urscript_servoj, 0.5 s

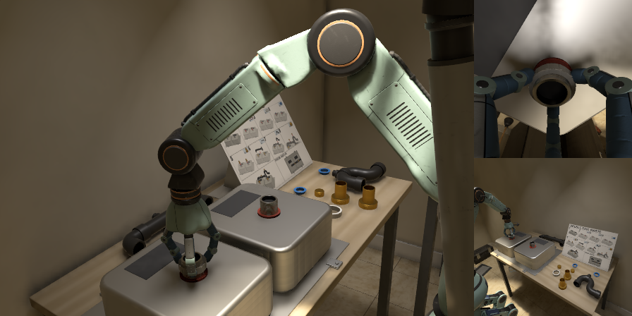R joints -28 23 98 -6 49 -165, 428 236 157, 0 1 -100, -96 -29 0, 49, tips 0 -34 145, 28 16 145, -28 16 145. Torso joints 170. Base. Camera -203 742 725, 64 -66 -39, -73 -68 -5
servoj([-0.4909, 0.4054, 1.7071, -0.1107, 0.8610, -2.8767])
rq_move(167)
set_thumb([0.000, -0.034, 0.145])
set_index([0.028, 0.016, 0.145])
set_middle([-0.028, 0.016, 0.145])
set_torso([0.170])
set_base([0.000, 0.000, 0.0000])

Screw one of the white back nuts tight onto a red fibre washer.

servoj([-0.4906, 0.4195, 1.7144, -0.1142, 0.8367, -2.8117])
rq_move(193)
set_thumb([0.000, -0.005, 0.132])
set_index([-0.008, -0.004, 0.123])
set_middle([0.007, -0.004, 0.124])
